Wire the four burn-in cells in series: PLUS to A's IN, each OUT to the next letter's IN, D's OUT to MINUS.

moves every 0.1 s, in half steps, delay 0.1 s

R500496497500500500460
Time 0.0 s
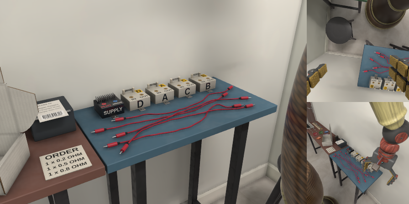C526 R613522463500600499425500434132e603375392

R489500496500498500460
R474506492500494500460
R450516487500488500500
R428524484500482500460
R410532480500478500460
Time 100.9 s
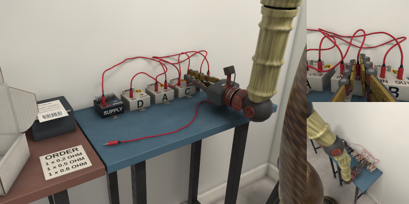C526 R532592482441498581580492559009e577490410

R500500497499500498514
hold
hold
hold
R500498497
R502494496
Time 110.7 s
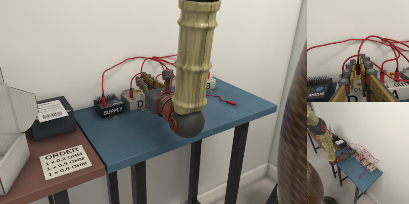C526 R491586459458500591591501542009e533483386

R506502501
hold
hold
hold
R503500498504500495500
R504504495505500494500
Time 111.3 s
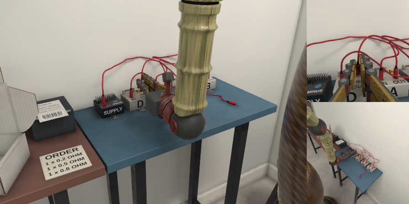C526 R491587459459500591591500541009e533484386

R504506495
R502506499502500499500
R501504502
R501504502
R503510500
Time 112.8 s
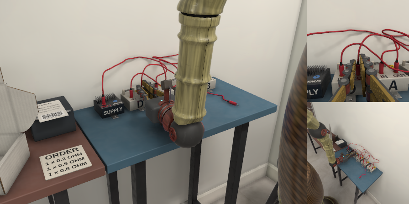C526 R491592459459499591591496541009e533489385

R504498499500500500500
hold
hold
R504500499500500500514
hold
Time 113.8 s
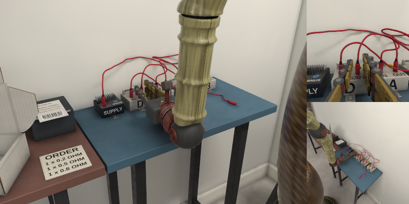C526 R491592458459499591591496541023e533489385

R517486470496500505500
R520470460481502524500
R520452460466506548500
R519444468458512561500
R522446479455518563500
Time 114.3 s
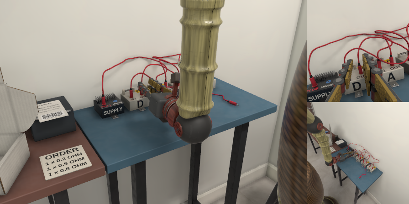C526 R496584449462508592589529534023e532475379

R527456493456524565500
R538466501459528565500
R544478505462530566500
R546482508464534566500
R544486509466536565500
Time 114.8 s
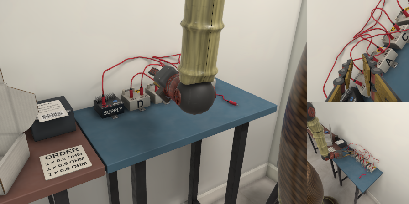C526 R505577449476524594559580494023e535456375

R542490509468538564500
R540492507470540564500
R540494507472542563500
R540494510475544563500
R540494510475546563500
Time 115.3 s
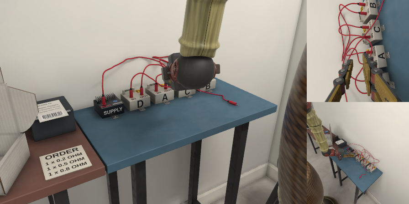C526 R515575451492540591498591459023e541446374

R540496507476546562500
R538496507479548563500
R536498508482550560500
R536498508481552559500
R534498509483554558500
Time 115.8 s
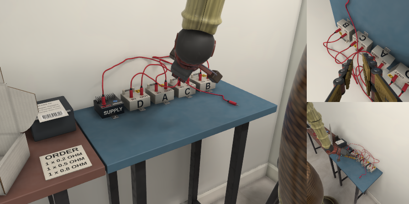C526 R525576453504556583434563460023e548438375

R534496509485556556500
R536500508486556555500
R536498508488558554500
R538498507487560552500
R536498508487560550500
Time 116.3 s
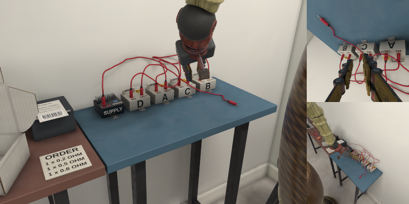C526 R533576455513571569402518501023e555431377

R536500508489562548500
R536502508490564547500
R536502508489566546500
R535502507488566544500
R535502507488568541500
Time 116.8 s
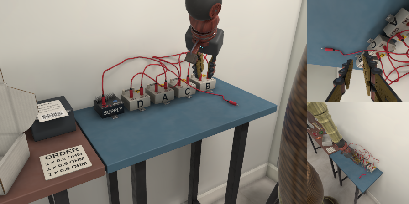C526 R542577458517584552420481556023e561427381

R538504504489570538500
R536506505489570536500
R536508505488570534500
R538508507487572532500
R539510506487574530500
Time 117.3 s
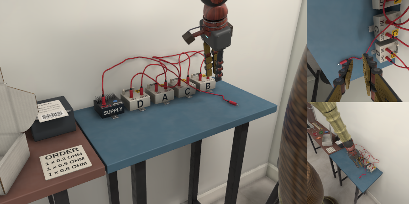C526 R551579459515594532479472594023e565423391

R536512505487574530500
R535516504486574528500
R536522505483574525500
R535528504482574523500
R531538505483574520500
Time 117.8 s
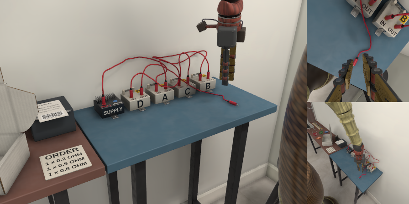C526 R560585462507599510548488587023e571423408

R525544504483570518500
R516542501487546512500
R506530498494520505500
R499514496
R498502497
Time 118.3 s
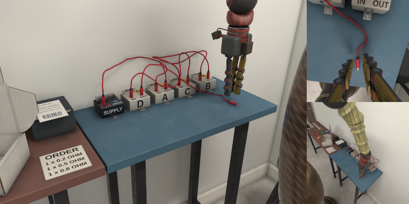C526 R563595463500600499576501565023e575432416

hold
hold
hold
hold
hold
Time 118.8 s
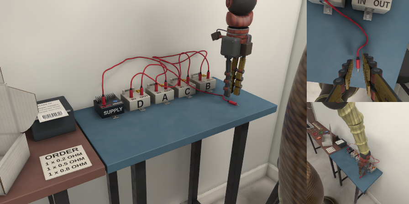C526 R563595463500600499576500566023e575432417

R499496496
hold
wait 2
R499506498500502500500
R499516498500504500500
R500524497500504500500
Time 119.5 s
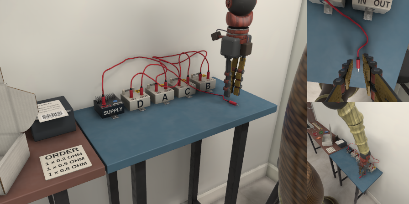C526 R563596462500600499576500565023e575433417

R500524500
R502522499503502500500
R500514500503502500477
R500508497
R500502497
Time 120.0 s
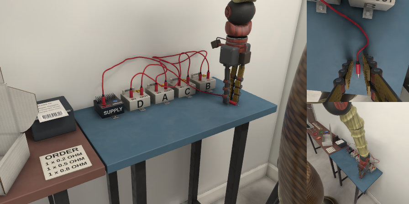C526 R563602463500600500578500563023e574438419

R500500497
hold
hold
hold
hold
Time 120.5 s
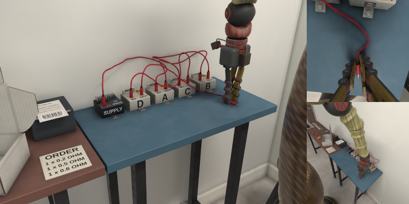C526 R563603463500600500578500563009e574438419

hold
R498480497501500502500
R495462496502500503500
R486436495506498511500
R476422491510496520500
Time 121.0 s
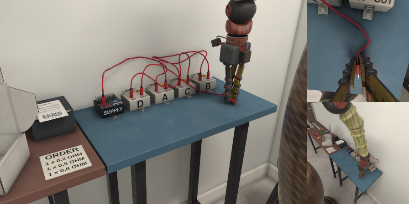C526 R563598462498600501577501563009e575432416

R457414489515494526500
R445418486517490530500
R432426483517488532500
R427432482519488536500e516486424
R418438481520488537500
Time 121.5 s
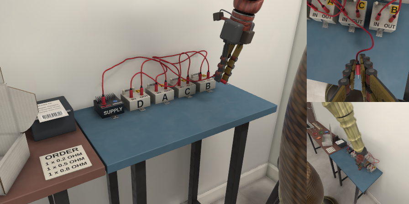C526 R550578459474596514571509569009e580421396

R411442481523486541500e510506436
R403446477522484543500e503506460
R401448477525486544500e495506484
R397450479525486544500
R396452477527488543500
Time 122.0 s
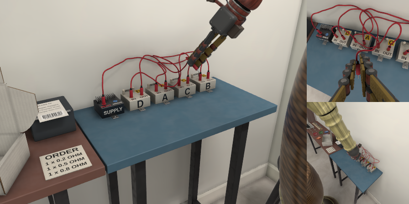C526 R526565454442577526558517580009e580421385

R395456476527490543500
R396458477527492540500
R395464479526492538500
R391468481527492537500
R392480483528494534500
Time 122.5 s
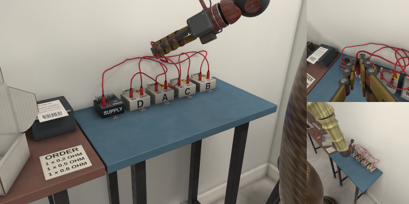C526 R498555449418546534545516588009e571429388

R392494485525498531500
R402516488523500528500
R426544495522504523500
R450566497520506520500e419614555
R473578500519508518500
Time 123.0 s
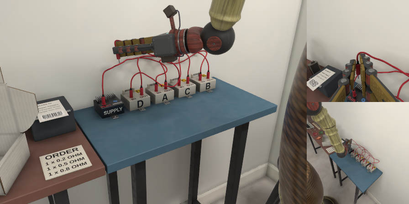C526 R474560447410517541542507590009e554451392

R485588504518510517500
R500594503516512515500
R508584501513510510500
R511566502508508507500
R510550500
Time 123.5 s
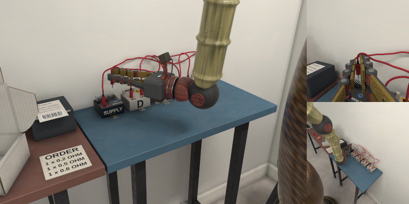C526 R472581448413500549549500587009e547481396

R506530501500502500500
hold
hold
hold
hold
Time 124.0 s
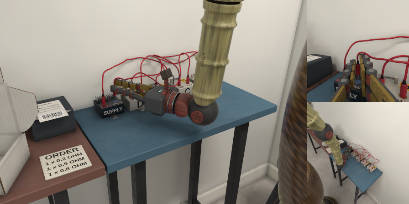C526 R472587448414499550550500586009e546485396

R503498500
R504498502
hold
hold
hold
R504500495502500499500
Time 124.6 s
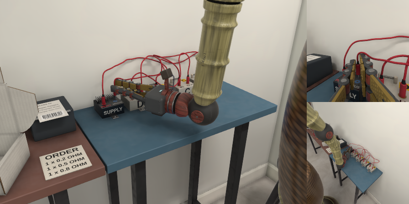C526 R472587449414500550550500586009e547485396

R503504490
R502506493503500500500
R500506497
R500506500
R501504502
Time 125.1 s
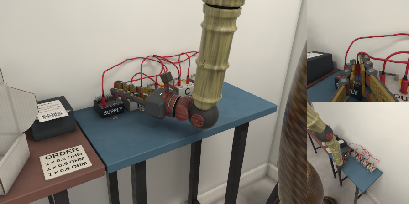C526 R472590448414498550550498586009e546488396

R503508500498500497500
R505514496
R506520495498500497500
R508522494
R508518494
